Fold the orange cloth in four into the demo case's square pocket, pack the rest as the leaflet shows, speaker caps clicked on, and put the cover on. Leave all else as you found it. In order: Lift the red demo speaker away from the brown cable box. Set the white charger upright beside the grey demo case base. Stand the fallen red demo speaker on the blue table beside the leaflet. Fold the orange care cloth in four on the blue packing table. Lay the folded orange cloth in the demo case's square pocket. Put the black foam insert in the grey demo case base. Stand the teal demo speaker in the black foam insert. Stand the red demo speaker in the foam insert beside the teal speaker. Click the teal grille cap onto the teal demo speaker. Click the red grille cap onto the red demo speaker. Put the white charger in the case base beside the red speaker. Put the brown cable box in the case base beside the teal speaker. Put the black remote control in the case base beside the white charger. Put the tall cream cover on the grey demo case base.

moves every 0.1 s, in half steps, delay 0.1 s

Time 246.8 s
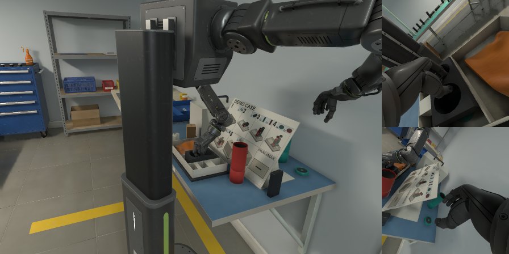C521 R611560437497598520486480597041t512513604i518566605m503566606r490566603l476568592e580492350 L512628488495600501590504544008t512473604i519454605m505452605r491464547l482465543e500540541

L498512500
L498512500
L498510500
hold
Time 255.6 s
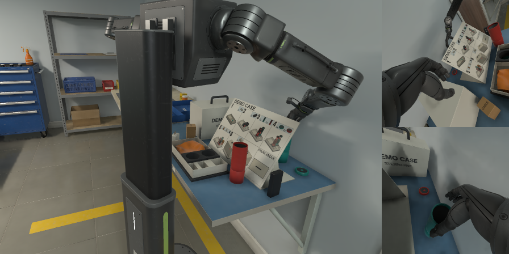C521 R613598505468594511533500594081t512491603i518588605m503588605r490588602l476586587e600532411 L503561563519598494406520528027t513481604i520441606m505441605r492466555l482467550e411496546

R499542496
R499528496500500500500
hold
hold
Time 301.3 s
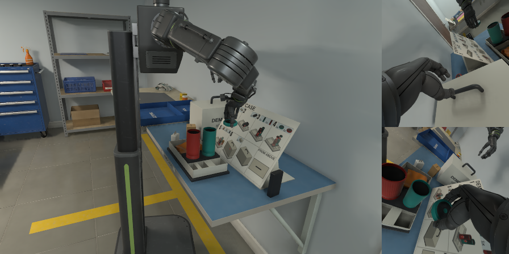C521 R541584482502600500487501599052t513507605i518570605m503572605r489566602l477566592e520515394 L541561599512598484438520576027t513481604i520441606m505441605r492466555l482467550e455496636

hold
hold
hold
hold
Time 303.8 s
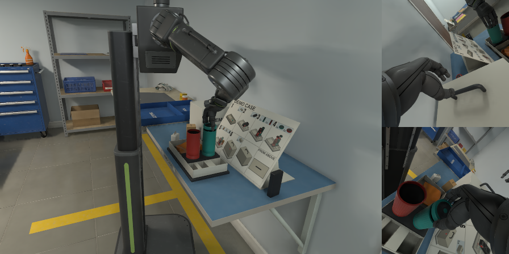C521 R521592490502600500461500592052t513507605i518570605m503572605r489566602l477566592e524524400 L541561599512598484438520576027t513481604i520441606m505441605r492466555l482467550e456496637

R498506498
R498508498
R498508498
R498510498
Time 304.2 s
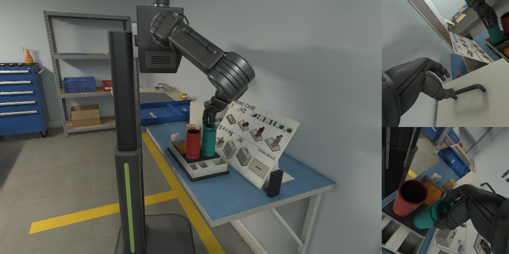C521 R521593490502600500461500592052t513507605i518570605m503572605r489566602l477566592e523524400 L541561599512598484438520576027t513481604i520441606m505441605r492466555l482467550e456496637

R498510498
R498510498
R498512498
R500516498
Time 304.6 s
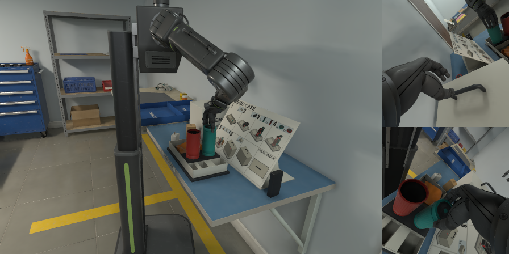C521 R521594490502600501461500592052t513506605i518570605m503571605r489566602l477566592e523525401 L541561599512598484438520576027t513481604i520441606m505441605r492466555l482467550e456496637

R500518498
R499520496t503544487i499476495m500487498r500494499
R499524496
hold
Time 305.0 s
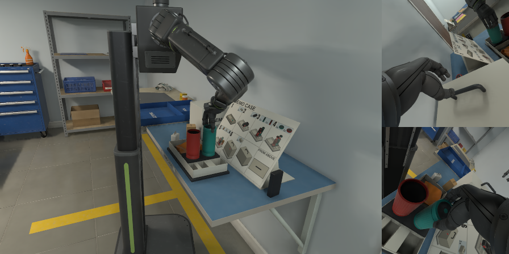C521 R521595490502600501461500592052t513506605i518569605m503571605r489565602l477566592e523525401 L541561599512598484438520576027t513481604i520441606m505441605r492466555l482467550e456496637

R500500498500500500500
hold
hold
R500502498
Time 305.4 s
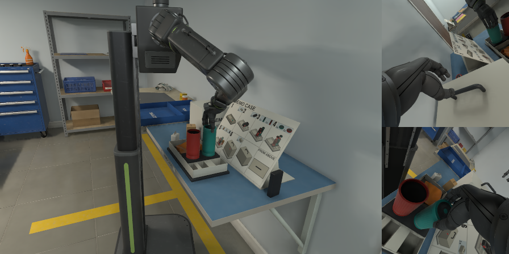C521 R521595490502600501461500592052t513506605i518569605m503571605r489565602l477566592e523525401 L541561599512598484438520576027t513481604i520441606m505441605r492466555l482467550e456496637

hold
hold
Rt502540490i499478496m501488498
R499502496498500502500t501519498i499490499m500495499r500498500
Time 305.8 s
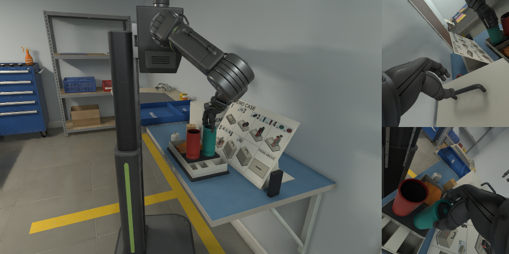C521 R521595490502600501461500592052t513506605i518569605m503571605r489565602l477566592e523525401 L541561599512598484438520576027t513481604i520441606m505441605r492466555l482467550e456496637

Rt500499500i500501500m500501500r500501500
Rr500501500l500501500
Rt500499500i500501500m500501500r500502500l500502500
Rt500499500i500502500m500502500r500502500l500503500
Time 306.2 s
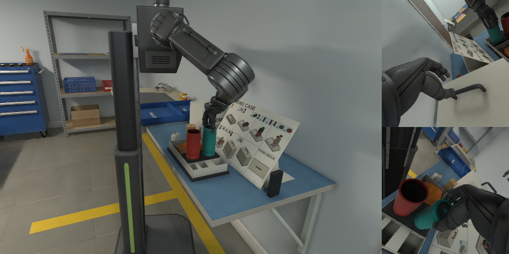C521 R521595490501600500461500592057t513503604i518572605m503573605r489567602l477568592e523525401 L541561599512598484438520576027t513481604i520441606m505441605r492466555l482467550e456496637

Rt500497499i500503500m500504500r500504500l500505500
Rt500492499i500509500m500509500r500511500l500511498
R498500498i500510500m500510500r501513500l500511497
Rt499496500i499505500m500505500
Rt499500501m501500500l500504499
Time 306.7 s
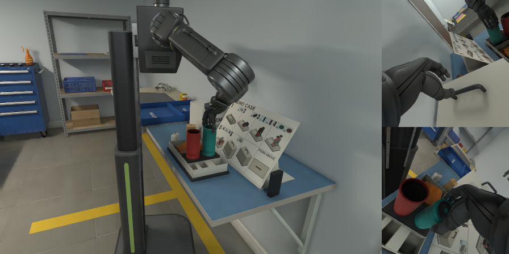C521 R521595490501600500461500592074t513496604i518582605m503582605r489579602l477579590e523525401 L541561599512598484438520576027t513481604i520441606m505441605r492466555l482467550e456496637

hold
Rm500499500
hold
hold
R498490498
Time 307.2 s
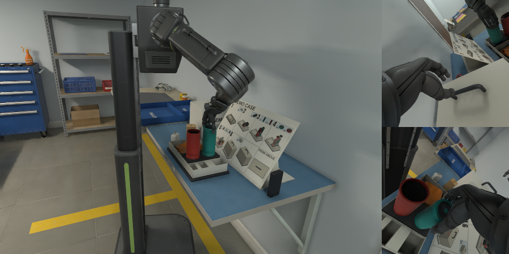C521 R521595490501600500461500592072t512497605i518581605m503581605r490581602l477582589e523525401 L541561599512598484438520576027t513481604i520441606m505441605r492466555l482467550e456496637

R498474498
R498464498
R498464498
R498476498
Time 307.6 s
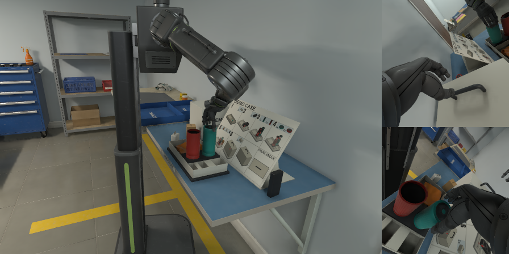C521 R521591490501600500461500592072t512497605i518581605m503581605r490581602l477582589e523523400 L541561599512598484438520576027t513481604i520441606m505441605r492466555l482467550e456496637

hold
hold
R498498498
hold
hold
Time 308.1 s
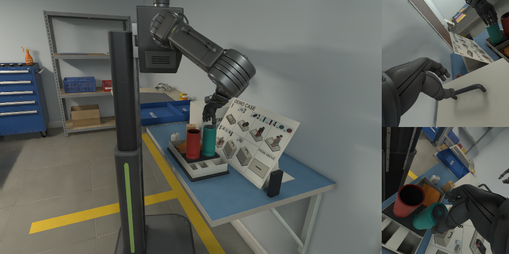C521 R521588490501600500461500592072t512497605i518581605m503581605r490581602l477582589e523522399 L541561599512598484438520576027t513481604i520441606m505441605r492466555l482467550e456496637

Lt500501501i500497500m500499500
Lt500509502i499489502m500493501r500501505l501500501
Lt500519502i498479501m500483502r499496527l502503514
Lt500525499i498479499m499477501r498471545l499488535
Lt500520497i498482497m498477499r499451539l494459537
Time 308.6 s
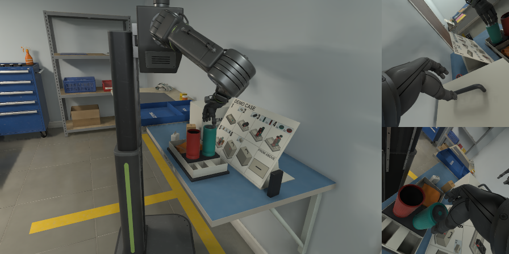C521 R521588490501600500461500592072t512497605i518581605m503581605r490581602l477582589e523522399 L541561599512598484438520576055t513495607i519425607m505429607r491467573l483470559e456496637

Lt500512497r499452519l492446520
Lr499474503l495462503
Lm500498499r499486498l500483495
R500498498 Ll501492496
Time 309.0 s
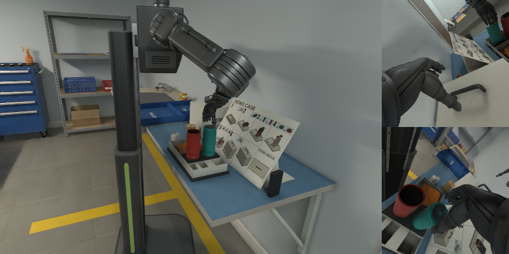C521 R521588490501600500461500592072t512497605i518581605m503581605r490581602l477582589e523522399 L541561599512598484438520576081t513510603i518411604m503411606r490415603l476417589e456496637

R511484482502504500500 Lr500495499
R528462459504512499500
R546440435506520501500
R555426420507528503500
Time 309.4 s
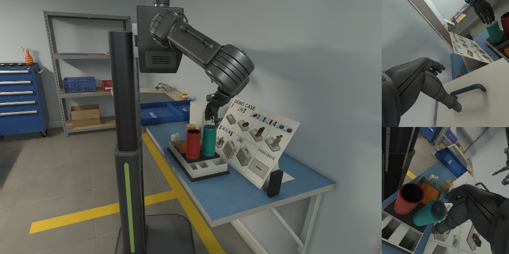C521 R524585486501600501465499594072t512497605i518581605m503581605r490581602l477582589e521520397 L541561599512598484438520576081t513511603i518411604m503411605r489410602l477412586e456496637

R562420410509536503500
R563422406509542503500
R563430406511546502500
R562440408511546502500
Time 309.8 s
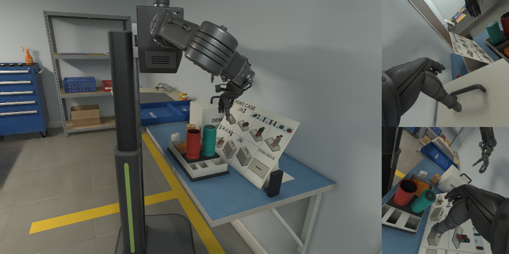C521 R535571472500600506485494599072t512497605i517581605m503581605r490581602l477582589e508508386 L541561598512598484438520576081t513511603i518411604m503411605r489410602l477412586e456496637

R562454408510548500500
R564464408510548498500
R567474404512546498500
R570480397512546498500
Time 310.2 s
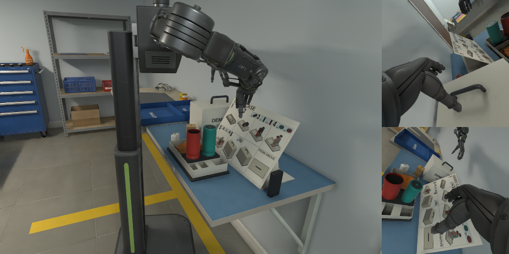C521 R548563454503599513517486598072t512497605i517581605m503581605r490581602l477582589e492498380 L541561598512598484438520576081t513511603i518411604m503411605r489410602l477412586e456496637

R567486404510538498500
R557490415506530497500
R537492443502518498500
R517496471 L498500500
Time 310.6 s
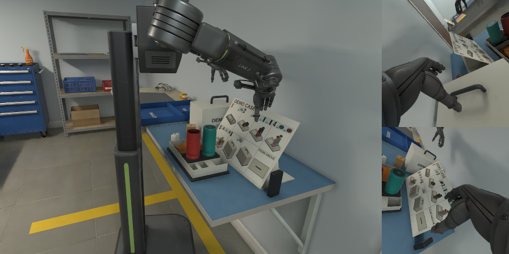C521 R559561441506598517534481592072t512497605i517581605m503581605r490581602l477582589e489496380 L541561598512598484438520576081t513511603i518411604m503411605r489410602l477412586e456496637

hold
hold
R498498500500500500500
hold
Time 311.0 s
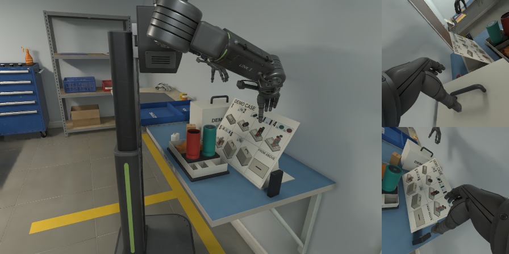C521 R560561439507598517537482591072t512497605i517581605m503581605r490581602l477582589e488496380 L541561599512598484438520576081t513511603i518411604m503411605r489410602l477412586e456496637

hold
hold
B502494499
B505481497
B509466495
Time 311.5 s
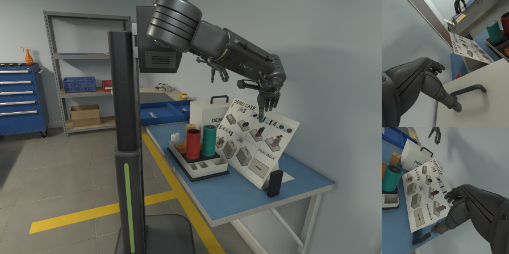C521 R561560437507598516537482591072t512497605i517581605m503581605r490581602l477582589e489496377 L542561597513598484438521576081t513511603i518411604m503411605r489410602l477412586e457496634

B512456494
B514454493
B512460494
B508473496
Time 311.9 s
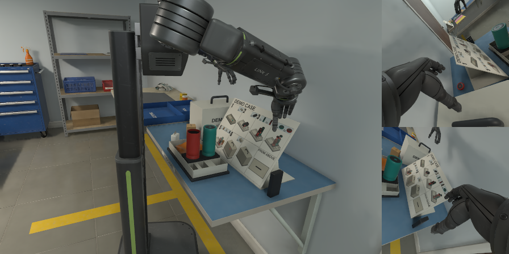C521 R568561414507598517539481590072t512497605i517581605m503581605r490581602l477582589e494496359 L552560574512598485440519578081t513511603i518411604m503411605r489410602l477412586e467496617

hold
R488490522
hold
hold
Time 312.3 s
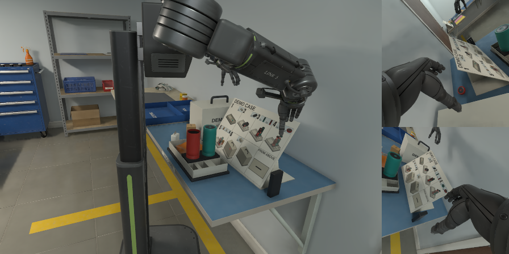C521 R567560415508598516539482590072t512497605i517581605m503581605r490581602l477582589e494496356 L552561575512598484440520577081t513511603i518411604m503411605r489410602l477412586e467496614

hold
hold
hold
hold
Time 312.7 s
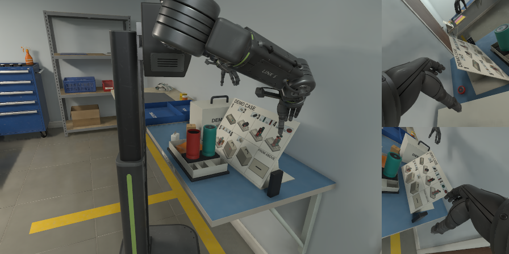C521 R568561413507598517539481590072t512497605i517581605m503581605r490581602l477582589e494496356 L553561573512598484440520578081t513511603i518411604m503411605r489410602l477412586e468496614

hold
hold
hold
hold
